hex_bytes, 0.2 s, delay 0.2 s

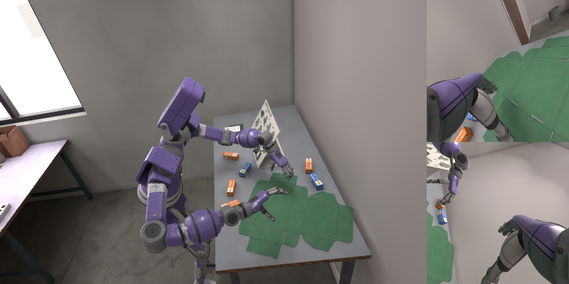R 109 925 782, 79 61 -2, 48 -60 64, 96, tips 15 -12 123, 21 106 124, 4 106 125, -13 107 122. L 187 1104 1161, 2 100 0, -66 2 75, 96, tips 15 12 123, 21 -106 124, 4 -106 125, -13 -107 122. Base. Camera 1226, -10 58 81, 98 17 0

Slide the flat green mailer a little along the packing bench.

8855808B7A42929976000800800800800800800800800800800800800800800800800800800000800800800800800800800800800800800800800800800
